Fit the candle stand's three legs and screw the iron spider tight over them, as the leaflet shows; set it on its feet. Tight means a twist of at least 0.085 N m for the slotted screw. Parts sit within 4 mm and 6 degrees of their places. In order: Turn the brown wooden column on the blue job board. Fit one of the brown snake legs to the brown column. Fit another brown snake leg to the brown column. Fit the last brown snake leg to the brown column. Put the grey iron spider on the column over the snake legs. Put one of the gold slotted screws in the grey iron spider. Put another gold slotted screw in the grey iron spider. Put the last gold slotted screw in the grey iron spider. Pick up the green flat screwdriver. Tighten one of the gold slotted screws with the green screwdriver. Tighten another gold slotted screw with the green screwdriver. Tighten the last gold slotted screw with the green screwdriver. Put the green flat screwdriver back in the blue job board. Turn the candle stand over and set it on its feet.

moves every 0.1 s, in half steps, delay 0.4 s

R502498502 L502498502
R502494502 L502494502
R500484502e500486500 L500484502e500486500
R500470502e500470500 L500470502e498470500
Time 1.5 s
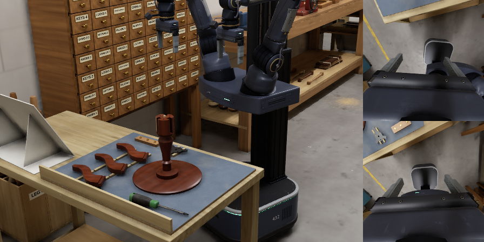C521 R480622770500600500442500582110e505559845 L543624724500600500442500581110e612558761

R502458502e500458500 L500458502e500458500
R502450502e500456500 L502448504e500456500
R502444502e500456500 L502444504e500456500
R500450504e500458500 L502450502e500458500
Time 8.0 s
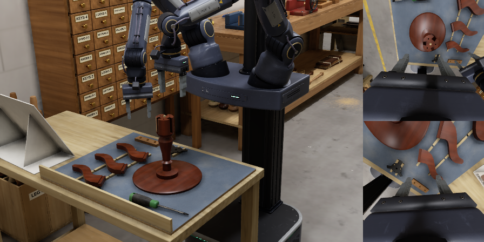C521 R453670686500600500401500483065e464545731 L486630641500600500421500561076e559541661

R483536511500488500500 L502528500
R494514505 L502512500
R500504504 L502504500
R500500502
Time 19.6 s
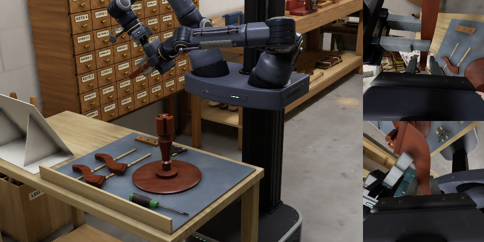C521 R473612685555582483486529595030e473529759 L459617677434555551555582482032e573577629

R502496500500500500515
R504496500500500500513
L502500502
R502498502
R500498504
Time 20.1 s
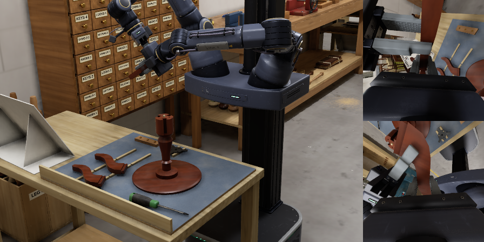C521 R473612685554582483486529595030e473529759 L457619678434555551555582482017e571578629

R492486505
R481470508
R465450513
R452438522 L504498500498500500500
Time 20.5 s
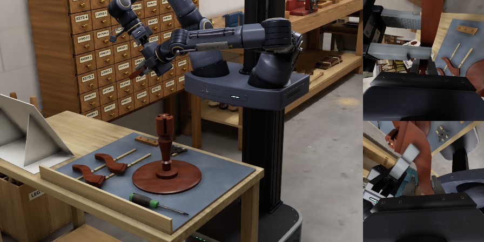C521 R474611685555582483486529595043e474529759 L457619678434555551555582482017e571578629

R439448535 L513500491493504493500
R430470548 L526502478485510483500
R423492556498498502500 L548506458473522466500
R421508557498494504503 L572506438460532450500
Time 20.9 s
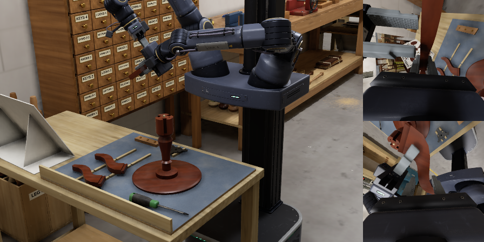C521 R469606686555582482486529595043e474529760 L457619678434555551555582482017e571578629

R432532538493484507500 L589504423453540438500
R451558512489474515500 L598502414450544431500
R467584485484462523500 L594504416455542434500
R475604468479452528505 L585510425465538441500e441496531
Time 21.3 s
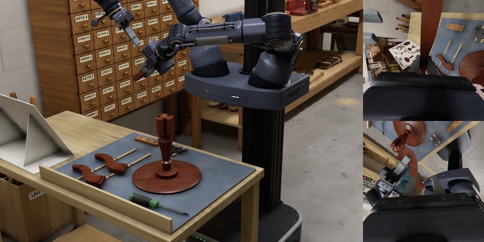C521 R454598695554582482486530594043e472529763 L463620673447569549563571468017e571573631

R477614460479446530500 L561530447476528456500
R477612460481446529500 L537550471486516475500
R477612460483444529500 L519562488493508487500
R478614458483444529500 L508566497
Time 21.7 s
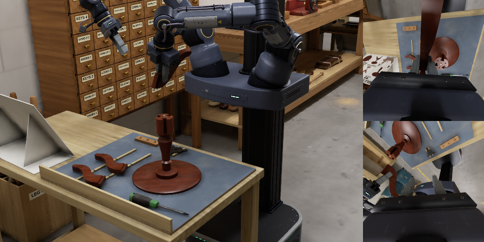C521 R442610699549586485466535588046e467533760 L481621656497595530569523432017e561563639

R478612458486444527500 L502548500
R477614460488442527503 L502530502
R477610460492442527500 L502512500
R478610458494440526505
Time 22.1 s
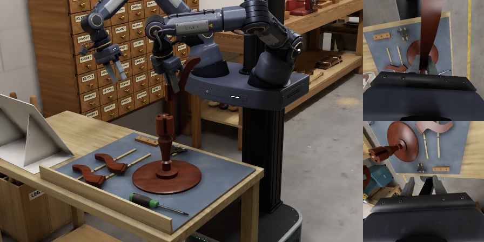C521 R437635691536593490428535561048e459541750 L490631648522596517562500421017e555567641

R478612456496440526500 L502500500
R478610458496440524500
R479602462498444522500
R481590468500450520500
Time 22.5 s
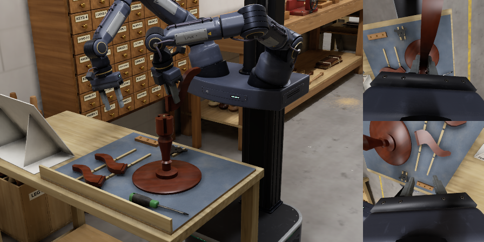C521 R431659682522597494405523522051e452553739 L490638648522596517561500421017e554570640

R486562477501464514500
R493536485501480508503
R497516492499492506500
R500506498500496504500
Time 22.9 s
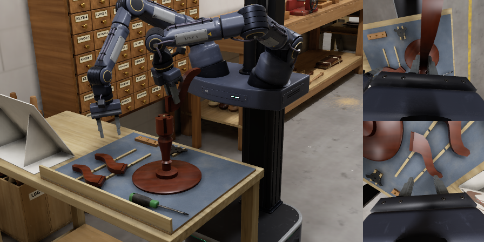C521 R426682673508600498403507479053e448570726 L490639648522596517562500421017e554570640

hold
hold
R502498500
hold
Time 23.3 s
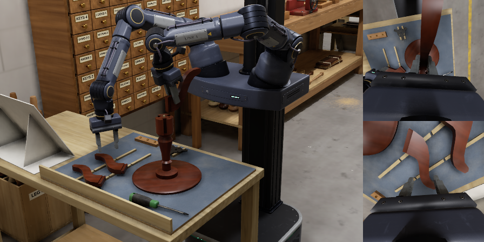C521 R424692669501600500408501461053e449578720 L490638648522596517562500421017e554570640

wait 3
L504500502
L504502502
L504506502
L506508503500502502500
L506508501
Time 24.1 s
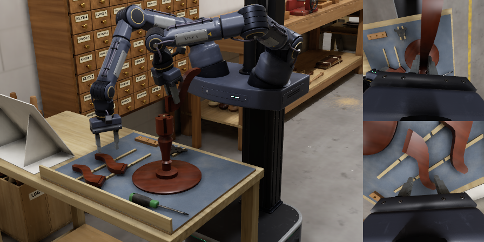C521 R424693669500600500408500460056e449578720 L490638648522596517562500421017e554570640

L504506500
L504506500
L502506502
L502506500
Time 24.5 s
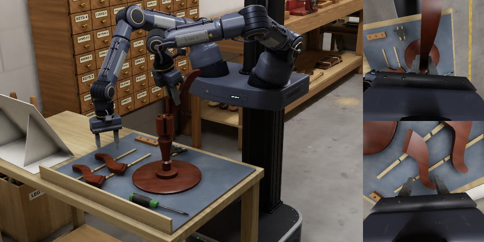C521 R424693669500600500408500460056e449578720 L490640649522596517561500421017e555570639

L502508500
L502508500
L502506502
L502506500
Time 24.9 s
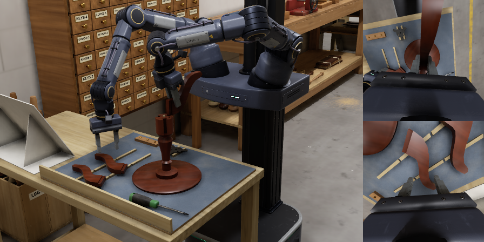C521 R424693669500600500408500460056e449578720 L491642649521596517561500421017e555570639

L502508500
L502508502
L502508502
L502510502
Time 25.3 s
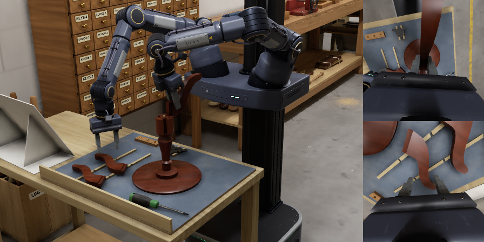C521 R424693669500600500408500460056e449578720 L491643648521596517561500421017e555571639

L502510500
L502510502
L502510502
L502510502
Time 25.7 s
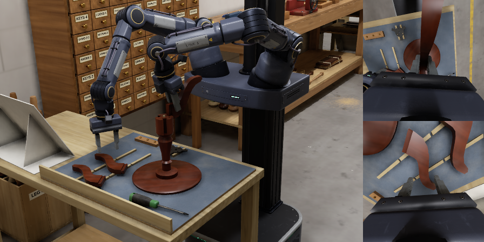C521 R424693669500600500408500460056e449578720 L490646648521596517561500421017e555572638

L502510502
L502510502
L502508502
L502508500
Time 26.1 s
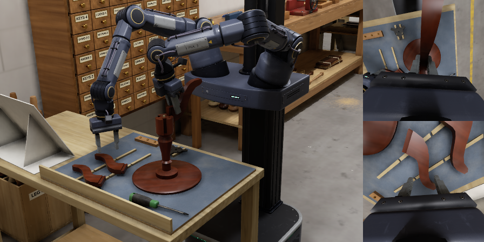C521 R424693669500600500408500460056e449578720 L490648648522596517561500421017e554573638

L502510502
L502510502
L502510502
L502510502
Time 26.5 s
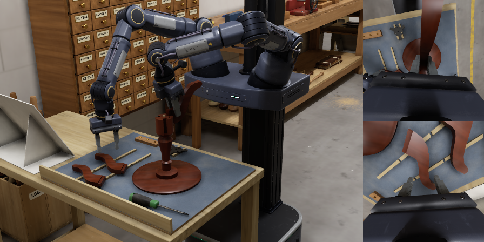C521 R424693669500600500408500460056e449578720 L490650648521596517561500421017e554574638

L502510500e496516496
L502510500
L502508502
L502508502
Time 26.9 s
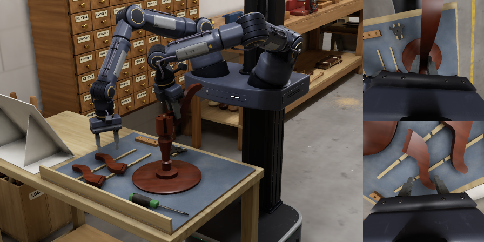C521 R424693669500600500408500460056e449578720 L491653648521596517561500421017e554575637

L502506502
L502504502
hold
L502504500
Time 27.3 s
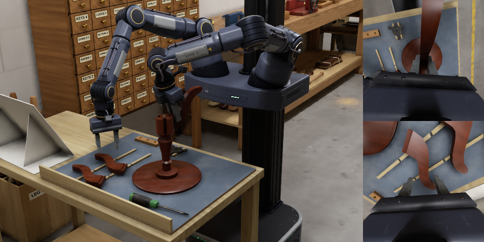C521 R424693669500600500408500460056e449578720 L490655648521596517561500421017e554577637

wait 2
R500506500500500500497
R500514502
R502526502
R502536502
R500544500500500500496
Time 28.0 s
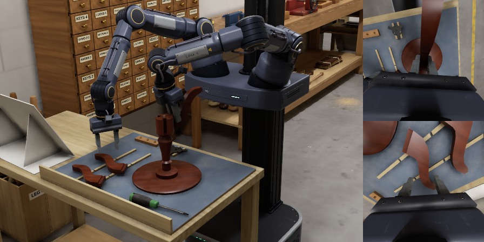C521 R424693669500600500408500460056e449578720 L490656648521596517561500421017e553578637

R500542500500500500493
R500530502
R500518502
hold
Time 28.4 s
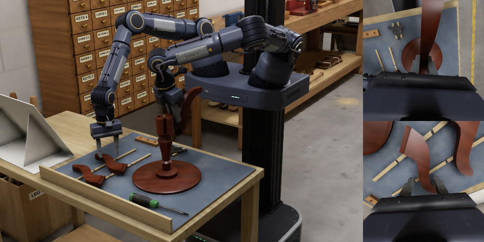C521 R424699669500600500408500460049e448583718 L490656648521596517561500421017e553578637

R502502500
hold
R502498502500500500460 L502504502500500500516
R502498502500500500460
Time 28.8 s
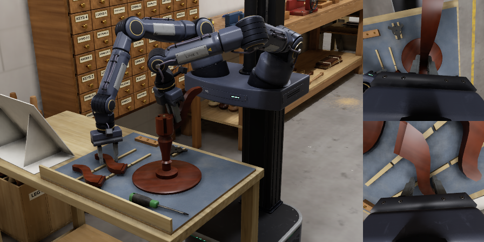C521 R424705669500600500408500460046e448589717 L490656648521596517561500421017e553578637

R502498500500500500460
R502498500500500500464
hold
hold
hold
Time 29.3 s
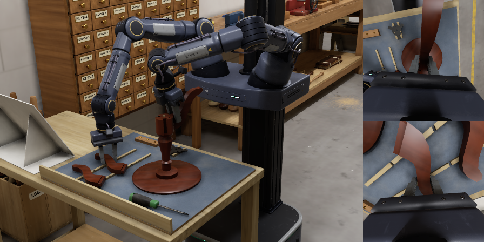C521 R424706669500600500408500460031e448589717 L490656648521596517561500421028e553578637

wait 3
R502480500 L502490500
R502460500 L502478500
R502432500498502500500 L500458500
R508414505500506498500 L498442498
R517406508499516494500 L498424498
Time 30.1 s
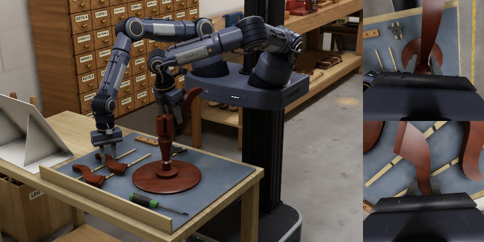C521 R424705669501600500408501460030e448589717 L490656648521596517561500421033e553578637

R533408511499530490500 L496414498502500500500
R551404516498548482500 L494410503503496506500
R565398520500562476500 L489414509507492513503
R570396522502568474500 L484426519514482525500e539480489
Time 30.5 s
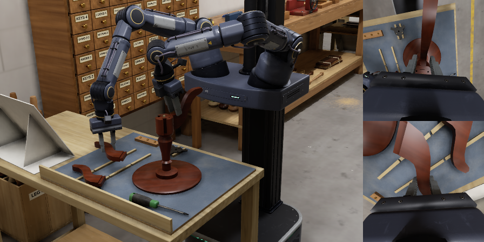C521 R425690670501600499407501463030e449578720 L490647648521596517561500421033e554574638

R573392520504570472500 L476434528521474538500
R574392522509570471500 L473442536528466549500
R574388522511570469500 L466444545535462555500
R574390522513568469500 L464444547541460558500
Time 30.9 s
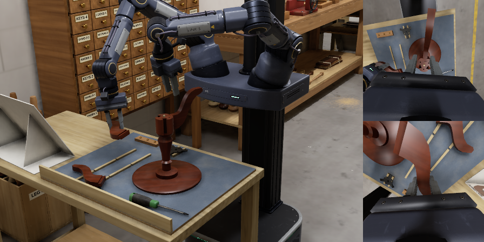C521 R435670673514599496401514500030e452562728 L488628649514597521564508424033e557566640

R572390522517568467500 L464444545543462558503
R572388524521568466500 L469450539540468552500
R570390524521564466500 L471462536535474541500
R568396522523560466500 L469482533526482528500
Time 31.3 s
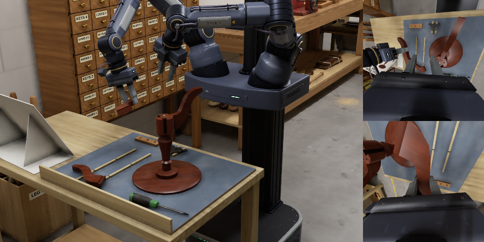C521 R450647678530595490418531548030e459546739 L481616657473588540571546446036e573563635

R561408519523550470500 L469502531515490515500
R543432514518536477500 L467516529
R525456510511524485500 L470522525502500502500
R514480505 L476520520
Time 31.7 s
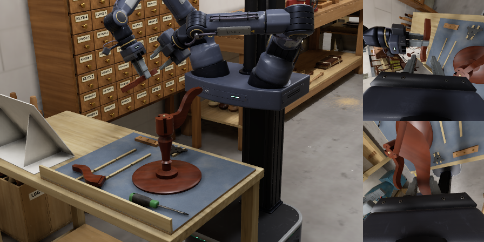C521 R465624683546588485459536584030e468534750 L474607665437560549558578478039e588568630

L487512513
L496504506
R502498502500500500500
hold
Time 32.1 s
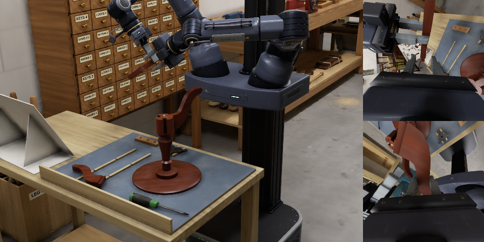C521 R473612685554582483486529595030e474529758 L467611670434555551555582483039e584572629

hold
hold
hold
L497502506500500502497
L493508509500500502493
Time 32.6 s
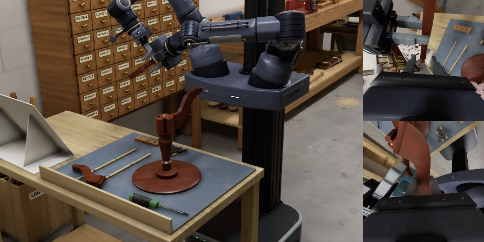C521 R473612685554582483486529595030e474529758 L466612671434555551555582483039e581573629

L485516517
L476520524
L470522525
L472522526500502500500
L480516520
L489510511500500500468
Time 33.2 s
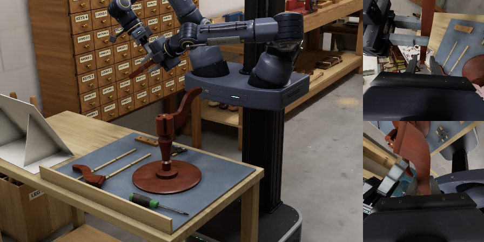C521 R473612685554582483486529595030e474529758 L464614673433555551554582483032e579574629

L497504506
hold
hold
L502498500
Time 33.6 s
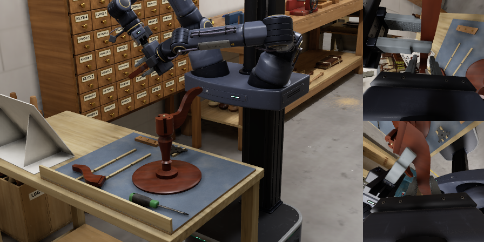C521 R473612685554582483486529595030e474529758 L458618678434555551554582482032e572576630

hold
hold
hold
R502498500500500500514
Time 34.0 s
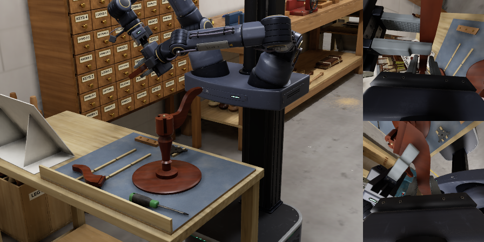C521 R473612685554582483486529595030e474529758 L457619678434555551554582482021e571576630

R502498500500500500513
hold
R502498502
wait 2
R500496502
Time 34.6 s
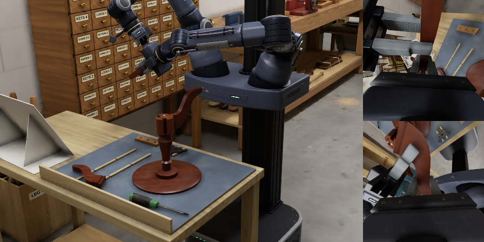C521 R473612685555582483486529595034e474529758 L457619678434555551554582483017e571576630

R492486503
R481470508
R467450515
R452438522 L502498500500500498500
R441448535 L504498494503494492500
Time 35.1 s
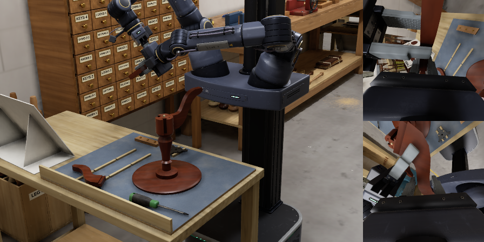C521 R473611685555582483486529595043e474529758 L457619678434555551554582482017e571576630

R432470546 L507500487508486483500
R423490556 L512502473513472465500
R419506557496496502503 L516502459518460451500
R427528534487488507500 L519500447523446442500
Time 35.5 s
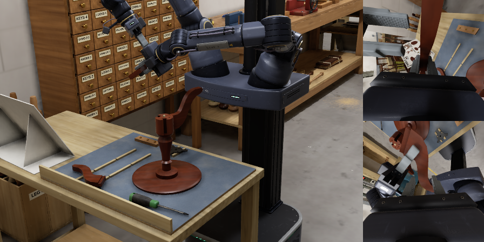C521 R466602688555582483486529595043e475528760 L457619678434555551555582482017e571576630

R442550503481480510500 L523502442523436438500
R454574470473470516500 L523500438521430438500
R460590448464464519500 L525500438517426441500e472452546
R463598439462460523500 L526498436513420445500e470460546
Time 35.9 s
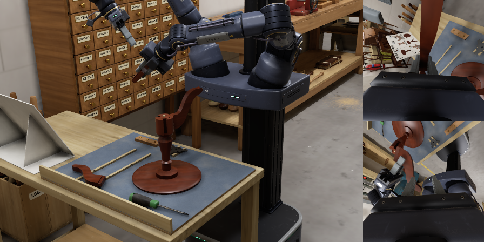C521 R450599698554582482485531594043e472530763 L459620672439565545574568502017e571566634

R463598439462460525500 L525502438508422451500e466468543
R463600437462458527503 L523506446506426456500
R461598436463460529500 L520518456503438466500
R461600436463458531500 L515538469500456478500
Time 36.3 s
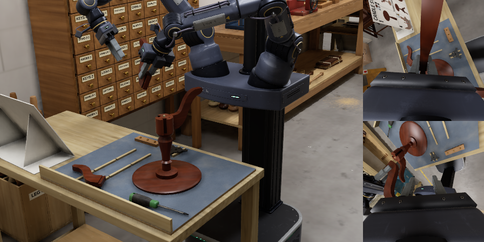C521 R438614694551583477463545581046e463536757 L463620659454584530582527551017e567553644

R463600437465458531505 L510554483499474488500
R463600437467458531500 L506564495
R463596437467460533500 L504560500
R461598436467460533500 L504546500
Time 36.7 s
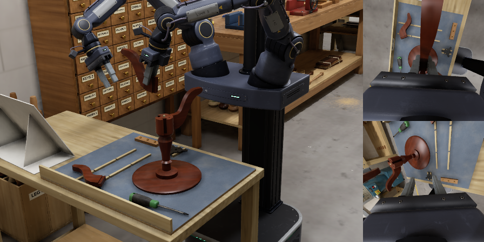C521 R430635681544584468434554552046e452548749 L468622648471595514549502587017e560548652

R461598436469460535500 L502528502
R461600436471460538500 L502512500
R463598437473460538503 L504504500
R465590441475462536500
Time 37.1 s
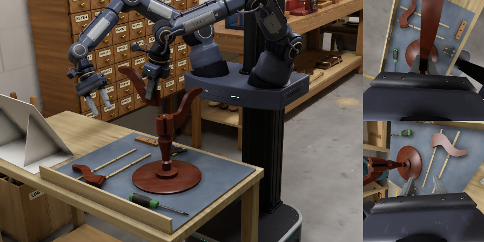C521 R422656668537584460412545515051e443564742 L469634645475596510538500592017e556551652

R470578447479468532504
R479558462484478525500
R490532477491486515500
R495510488495494508500
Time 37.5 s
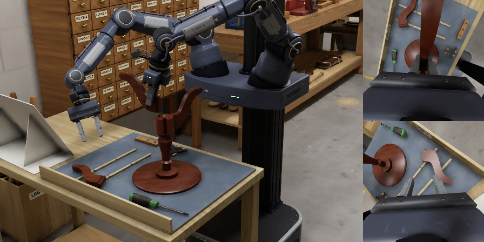C521 R413678655529583452405522480051e437587735 L469639645475596511538500592017e556552651

R501504494498498504500
R502500498
R502498500
hold
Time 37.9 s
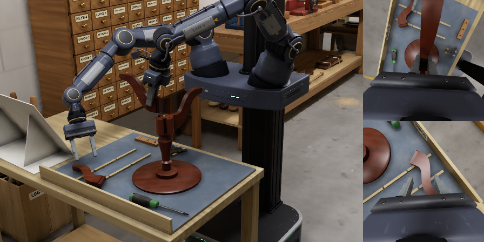C521 R408691647524582448408502461055e438603730 L469639645475596511538500592017e556552651

hold
hold
hold
L502500500
L500502500
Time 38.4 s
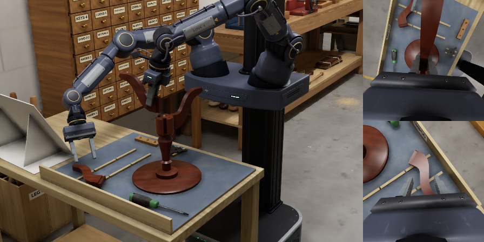C521 R407691646523582447408500460055e438604729 L469639645475596511538500592017e556552651

L500504500
L500506502500500502500
L500508502
L500508500
L500506500
L502506500
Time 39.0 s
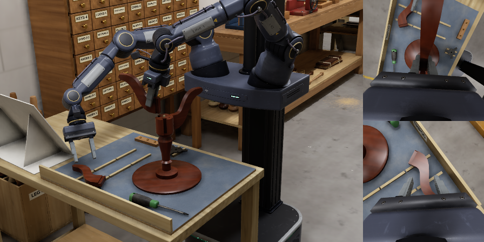C521 R407691646523582447408500460055e438604729 L468640645475596511538500592017e555553651

L504506500
L504506500
L504506500
L504508500
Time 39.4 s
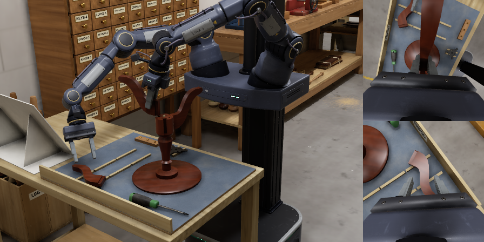C521 R407691646523582447408500460055e438604729 L468641645474596511538500592017e555553650

L504508500
L502510500
L502508500
L502508500
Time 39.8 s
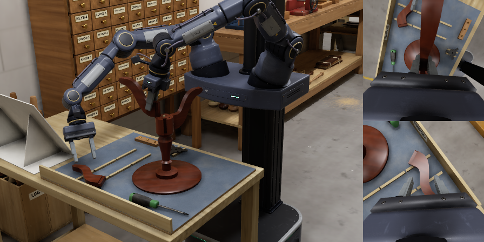C521 R407691646523582447408500460055e438604729 L468643645474596511538500592017e554554650

L502508500
L502508500
L502510500
L502510500
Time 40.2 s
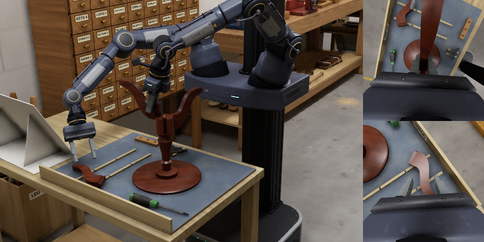C521 R407691646523582447408500460055e438604729 L468645645474596511538500592017e554555650

L502510500
L502508500
L502510500
L502510500
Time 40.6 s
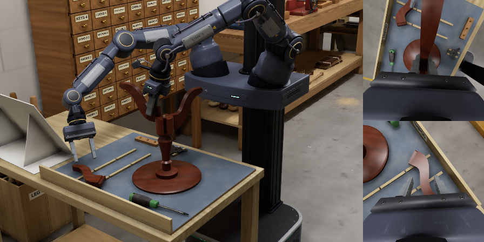C521 R407691646523582447408500460055e438604729 L468648645474596511538500592017e553556649

L502510500
L502510500
L502510500
L502510500
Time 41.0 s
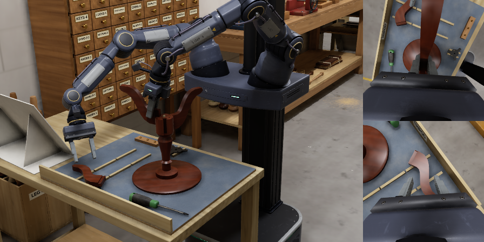C521 R407691646523582447408500460055e438604729 L468650645474596511538500592017e553557649

L502510500
L502510500
L502508500
L502508500
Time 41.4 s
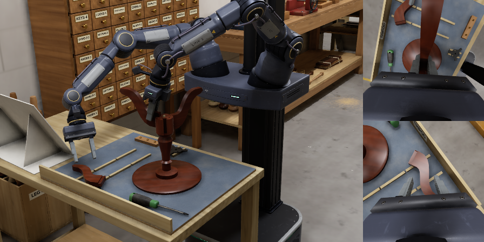C521 R407691646523582447408500460055e438604729 L468652645474596511538500592017e552558649

L502508500
L502508500
hold
L502502500
